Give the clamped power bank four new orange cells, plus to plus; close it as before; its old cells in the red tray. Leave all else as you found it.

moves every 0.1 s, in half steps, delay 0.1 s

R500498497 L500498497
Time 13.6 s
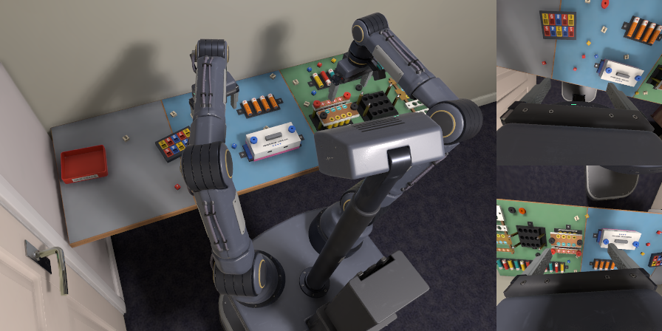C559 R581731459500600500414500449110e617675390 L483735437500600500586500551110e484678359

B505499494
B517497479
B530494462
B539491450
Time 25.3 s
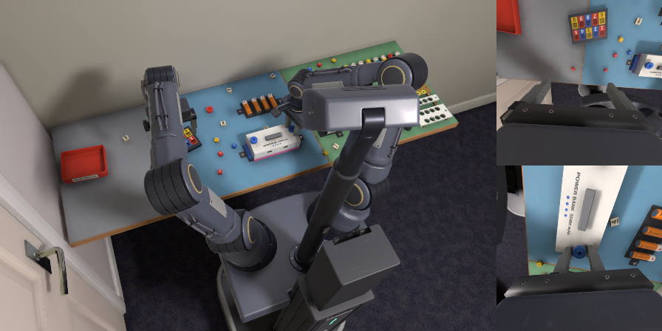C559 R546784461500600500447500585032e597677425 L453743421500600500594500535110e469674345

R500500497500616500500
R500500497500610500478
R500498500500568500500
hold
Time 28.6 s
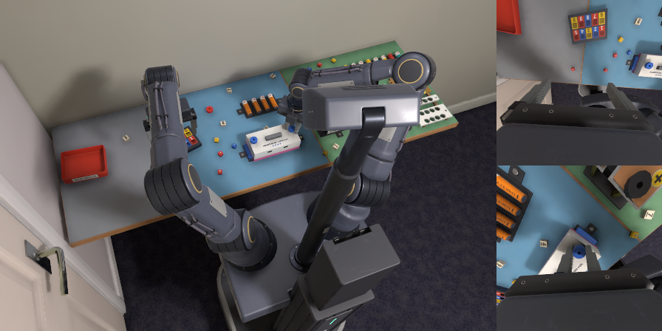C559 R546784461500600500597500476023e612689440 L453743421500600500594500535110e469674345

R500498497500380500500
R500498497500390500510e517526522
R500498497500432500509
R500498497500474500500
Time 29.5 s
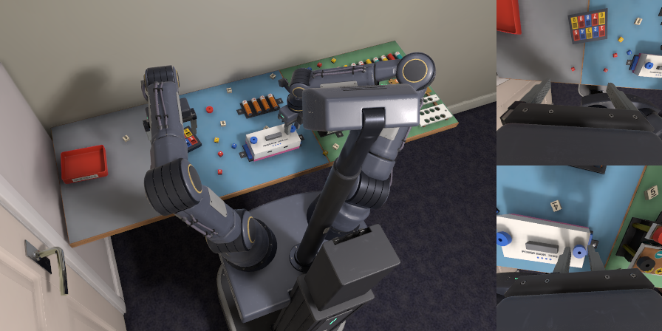C559 R546784461500600500581500559032e615693444 L453743421500600500594500535110e469674345

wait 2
R502500499500550500500
R502500499502598499500
R500498497502616499500
R500498497500618500500
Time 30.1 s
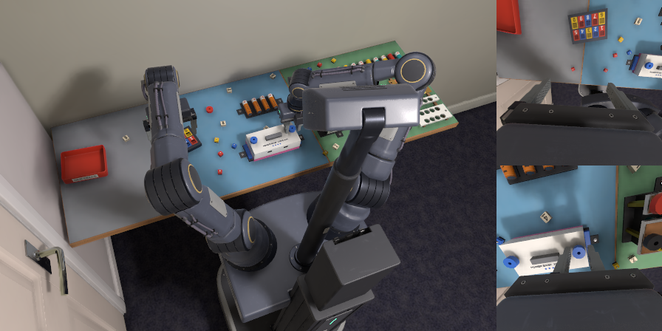C559 R546784461500600500599500516032e613691442 L453743421500600500594500535110e469674345

R502498499501616502500
R500498500501618502500e486486485
R500498497500620500500
R502498499500620500500
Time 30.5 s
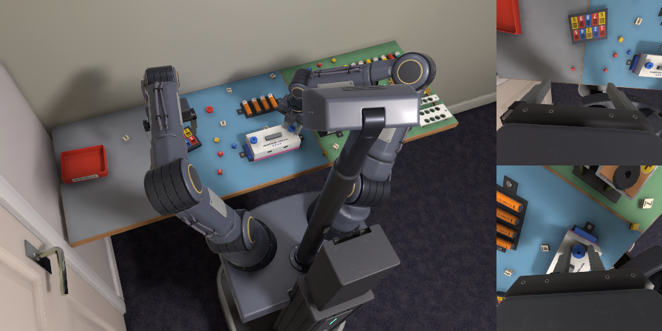C559 R546784461500600500574500433032e610686437 L453743421500600500594500535110e469674345

R502498499500616500500
R500500497500616500500
R499500498500618500500
R502498499500618500500
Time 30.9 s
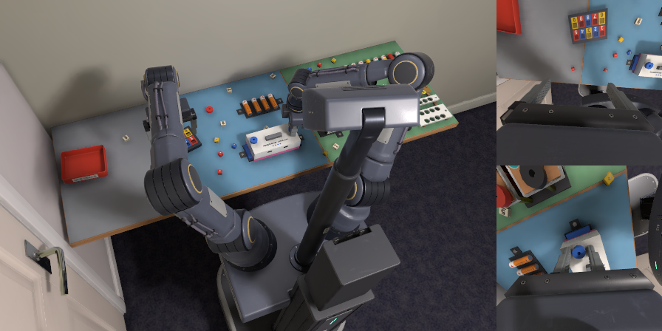C559 R546784461500600500496500400032e606683434 L453743421500600500594500535110e469674345

R502498499501618502500
R502498499501620502500
R502498499500616500500
R500498500500616500500e490496493
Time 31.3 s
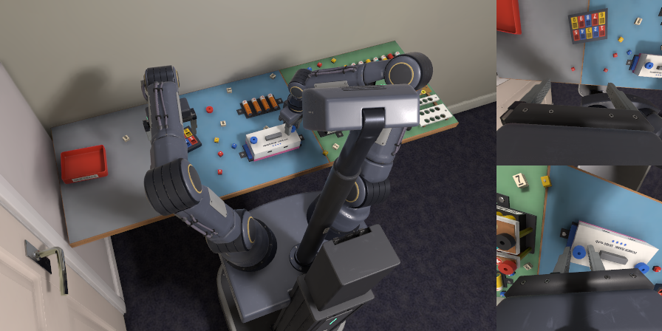C559 R546784461500600500420500440032e603680430 L453743421500600500594500535110e469674345

R499500498500618500500
R502500499500616500500
R502498499500616500500
R502498499501616502500
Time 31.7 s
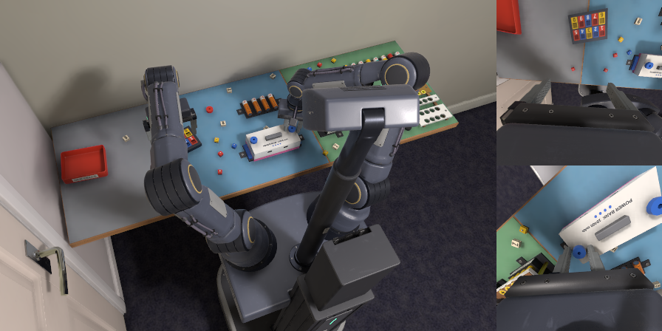C559 R546784461500600500403500523032e600679428 L453743421500600500594500535110e469675345

R500498497501620502500
R500500497500618500500
R502500499500618500500
R502500499500618500500
